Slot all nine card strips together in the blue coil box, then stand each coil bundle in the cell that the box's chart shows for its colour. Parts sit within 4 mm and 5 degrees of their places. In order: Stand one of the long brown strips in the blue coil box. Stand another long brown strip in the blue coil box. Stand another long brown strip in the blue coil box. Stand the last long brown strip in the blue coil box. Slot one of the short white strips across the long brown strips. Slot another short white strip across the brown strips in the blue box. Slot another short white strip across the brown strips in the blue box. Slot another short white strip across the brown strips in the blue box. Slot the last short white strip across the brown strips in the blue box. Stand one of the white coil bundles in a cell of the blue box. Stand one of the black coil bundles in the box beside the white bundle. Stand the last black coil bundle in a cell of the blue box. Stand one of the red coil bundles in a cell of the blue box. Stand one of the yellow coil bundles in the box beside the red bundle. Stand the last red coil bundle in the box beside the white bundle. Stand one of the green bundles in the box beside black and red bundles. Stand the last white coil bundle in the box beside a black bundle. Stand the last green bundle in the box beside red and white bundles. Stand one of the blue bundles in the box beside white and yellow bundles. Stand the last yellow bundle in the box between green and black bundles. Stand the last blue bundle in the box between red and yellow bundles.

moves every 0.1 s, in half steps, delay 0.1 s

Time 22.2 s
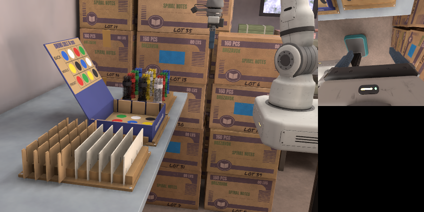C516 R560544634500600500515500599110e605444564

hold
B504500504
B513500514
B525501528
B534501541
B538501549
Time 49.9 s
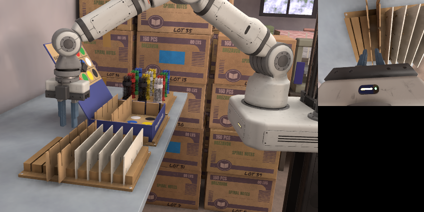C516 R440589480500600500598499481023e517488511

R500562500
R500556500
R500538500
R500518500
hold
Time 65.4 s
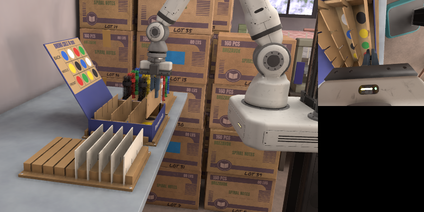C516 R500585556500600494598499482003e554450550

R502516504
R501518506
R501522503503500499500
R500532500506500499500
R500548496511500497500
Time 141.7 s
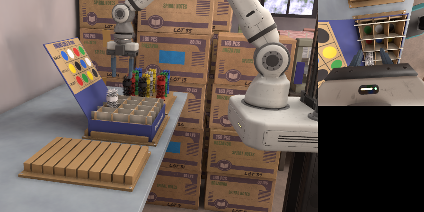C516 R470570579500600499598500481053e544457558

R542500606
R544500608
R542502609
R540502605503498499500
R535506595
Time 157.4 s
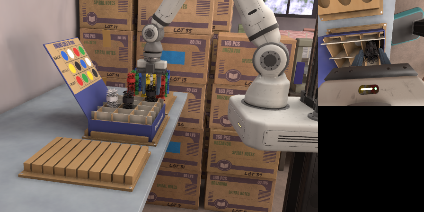C516 R496586579500600499598499481045e550454560

hold
R500490500
R502476501500500500508
R503454507
R504440519
R508440543
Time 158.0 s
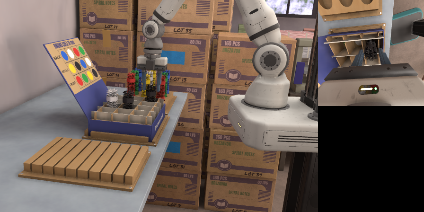C516 R496579580500600499598500481052e556450558

R513452565
R519472587
R519490602
R521500610
R521502610
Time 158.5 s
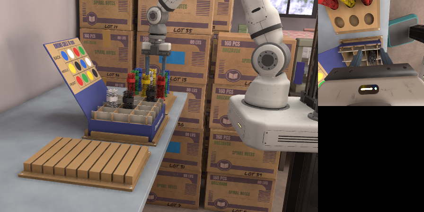C516 R500571600500600499598500481053e560450566

R522502608
R520502607
R519504597
R516506581
R510506556
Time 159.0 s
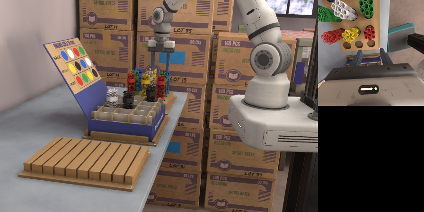C516 R506572628500600498598500481053e559455580

R506506532
R503504514
R501504506
hold
R500502500
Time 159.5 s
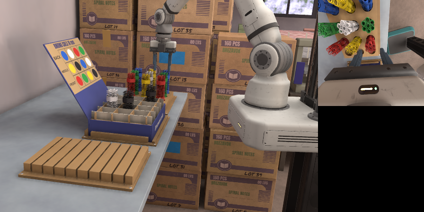C516 R507573634500600499598500481053e558457582

hold
hold
hold
R500512500
R497526501500498500500
R497546501
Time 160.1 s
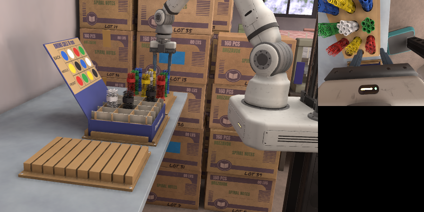C516 R507575634500600499598499481053e557458583

R499558502
R500552500
R500536500
R501518498
hold
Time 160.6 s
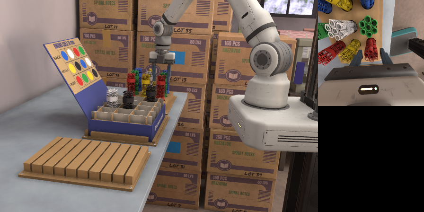C516 R506587634500600499598499482053e553462588

hold
R500498500500500500483
hold
hold
hold
hold
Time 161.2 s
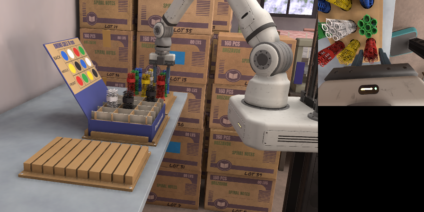C516 R506587634500600499598499482038e553462588

hold
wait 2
R500488500
R500474500
R500448500
R501426498
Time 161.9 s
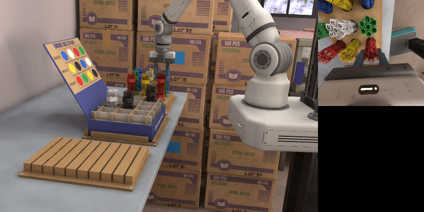C516 R506582634500600499598499482038e555460585

R501404498
R500392493
R497392482
R493400465
R488416443
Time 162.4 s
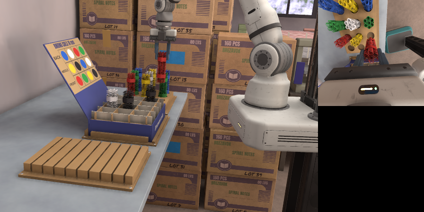C516 R506555630500600499598500482038e565451574

R485434422
R484456405500500500500
R480474396
R479490390
R477498389
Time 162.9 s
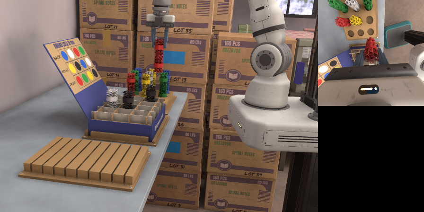C516 R501544606500600500598500482038e571445559

R477500389
R479500390
R477500389
R479500387
R479500387
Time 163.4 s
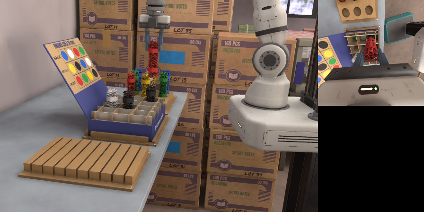C516 R496544576500600500598500482038e574443550

R479500387
R477500389
R476504391
R479518395
R480534405
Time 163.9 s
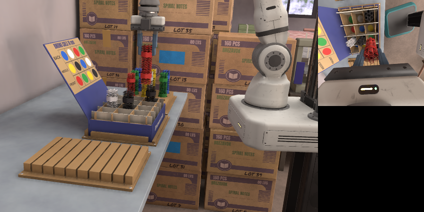C516 R490546547501600500598500482038e573443543

R485550427
R490556449
R494548472
R497534489
R498518499
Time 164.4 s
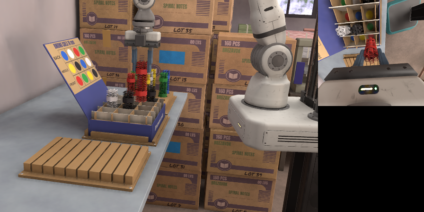C516 R488557535501600500598499482038e564445540

R500508500
hold
R500500500
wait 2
R501512498
R501528498
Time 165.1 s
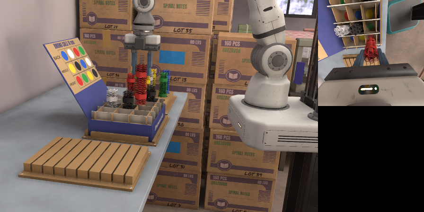C516 R488559535500600500598500482038e563446540

R502552497
R500572496
R500584496
R501584498
R500568500
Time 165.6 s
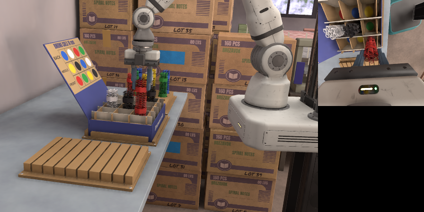C516 R488576534501600500598499482038e552451539

R500546500
R500528500
R500518500500500500507
hold
R499502502
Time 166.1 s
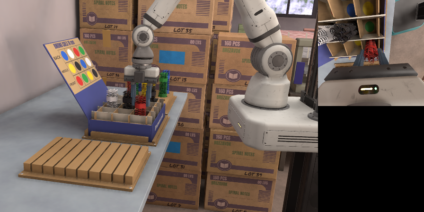C516 R488586534501600500598499482039e546454539

hold
hold
hold
R501488498
R502474501500500500508
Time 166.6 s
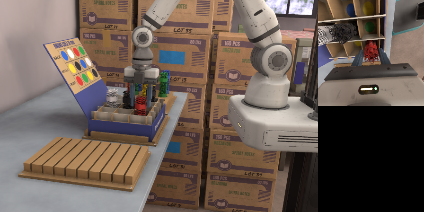C516 R488585534501600500598499482045e546454539

R502454508
R502440520
R501440543
R502452565
R501474588500500500500
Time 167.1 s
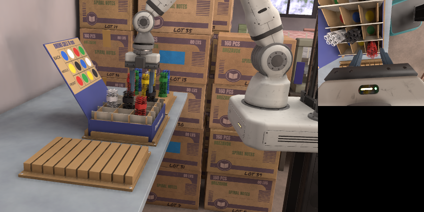C516 R488572543500600499598499482053e556449543

R501492604
R501500612
R501500612
R502500610
R502500610
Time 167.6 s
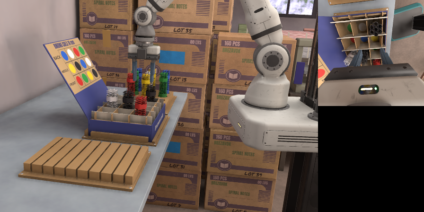C516 R489571571500600499598499482053e556450554

R503500613
R503500613
R501500612
R502500610
R502500610
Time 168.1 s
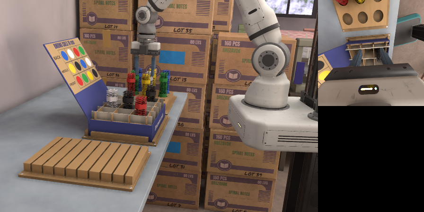C516 R489571600500600499598499482053e553454567

R502500610
R501500612
R500502609
R502504598
R503504582
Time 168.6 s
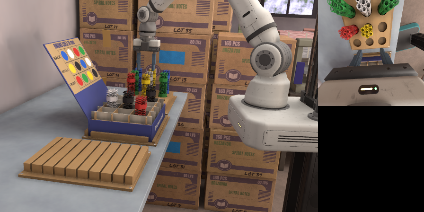C516 R489571629500600499598499482053e550461581

R502504558
R500506533
R499504513
R498502503
R500502500
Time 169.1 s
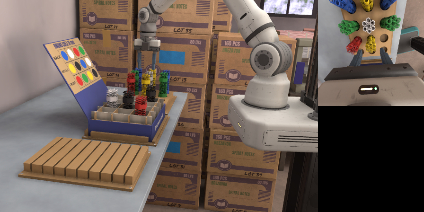C516 R489573637500600499598500482053e549464586

hold
hold
hold
R500512500
R500528500500502500500
R500550500
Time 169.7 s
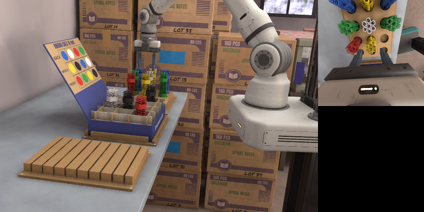C516 R489576637500600499598500481053e548465587

R500560500
R501554498
R500536500
R500518500
hold
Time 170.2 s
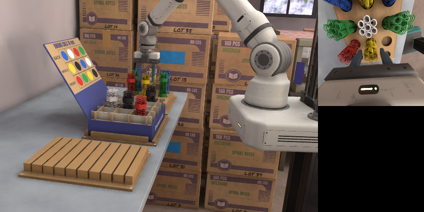C516 R489587637500600499598500481053e544470590

hold
R501498498500500500482
hold
R500500500
hold
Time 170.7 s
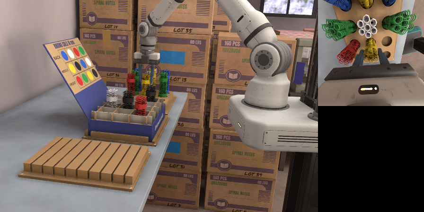C516 R489587637500600499598499481038e544470590

hold
hold
R500490500
R500474500
R500448500
R501426498
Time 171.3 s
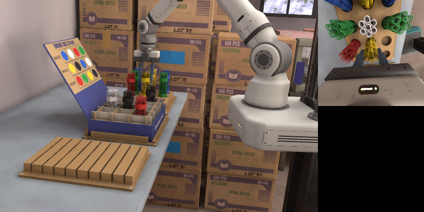C516 R489582637500600499598500481038e546467588

R501406498
R500392500
R500388500
R501390498
R500396488
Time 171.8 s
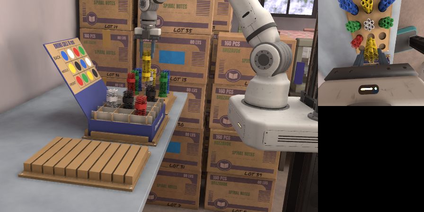C516 R489554637500600499598500481038e554459581

R496408472
R491432447
R488458424
R484480405
R483492395
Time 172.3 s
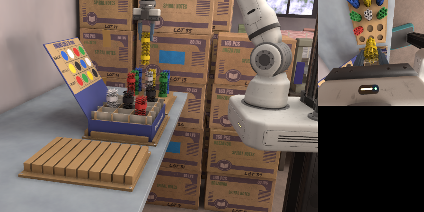C516 R487539622500600499598500481038e559452570

R482498390
R482500390
R482500390
R482500390
R482500390
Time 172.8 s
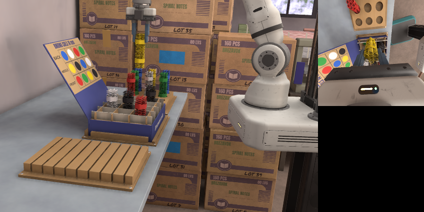C516 R482538592500600500598500481038e562447558

R484500391
R484500391
R482498390
R482500390
R482500390
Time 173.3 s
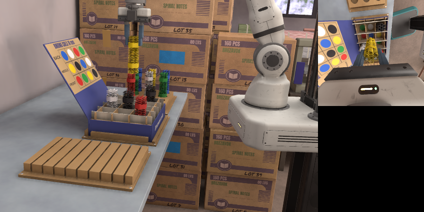C516 R478538563501600500598499481038e563446548

R483504392
R482512397
R484534417
R491556440
R496572469
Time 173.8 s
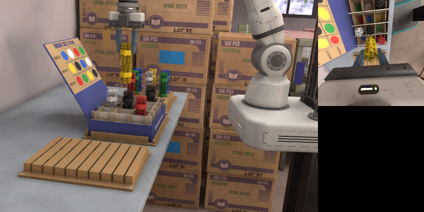C516 R474545539501600500598499481038e558448542

R497576489
R498558499
R500536500
R502516501
R502508501
